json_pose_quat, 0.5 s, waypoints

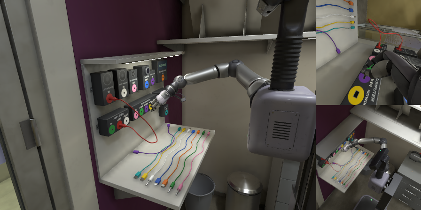R 581 -159 219, 72 4 -70, -5 100 1, 0, tips 13 32 104, 14 44 106, 5 36 62, -8 34 55. Base. Camera 143 675 534, 42 -86 -30, -90 -43 -4
{"arm": {"position": [0.581, -0.159, 0.219], "rotation": [0.389, -0.021, 0.921, 0.015], "gripper": 0.000, "thumb": [0.013, 0.032, 0.104], "index": [0.014, 0.044, 0.106], "middle": [0.005, 0.036, 0.062], "ring": [-0.008, 0.034, 0.055]}, "base": [0.000, 0.000, 0.000]}

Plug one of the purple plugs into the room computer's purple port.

{"arm": {"position": [0.583, -0.159, 0.220], "rotation": [0.389, -0.023, 0.921, 0.017], "thumb": [0.013, 0.038, 0.103], "index": [0.015, 0.039, 0.104], "middle": [0.006, 0.036, 0.059], "ring": [-0.008, 0.034, 0.053]}}
